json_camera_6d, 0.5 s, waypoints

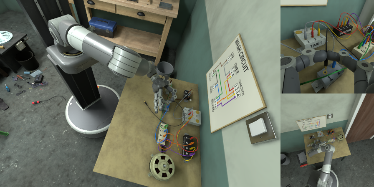R 200 53 806, 55 82 -17, -78 43 -45, 0, tips 0 -13 157, 30 115 165, 0 7 160, -30 115 165. Base. Camera 760, 11 -53 -84
{"arm": {"position": [0.200, 0.053, 0.806], "rotation": [0.297, -0.382, -0.875, -0.784, 0.426, -0.452], "gripper": 0.000, "thumb": [0.000, -0.013, 0.157], "index": [0.030, 0.115, 0.165], "middle": [0.000, 0.007, 0.160], "ring": [-0.030, 0.115, 0.165]}, "base": [0.000, 0.000, 0.000]}

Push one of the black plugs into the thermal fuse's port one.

{"arm": {"position": [0.198, 0.064, 0.823], "rotation": [0.297, -0.382, -0.875, -0.783, 0.426, -0.452], "gripper": 0.000, "thumb": [0.000, -0.011, 0.156], "index": [0.030, 0.115, 0.165], "middle": [0.000, 0.003, 0.157], "ring": [-0.030, 0.115, 0.165]}, "base": [0.000, 0.000, 0.001]}
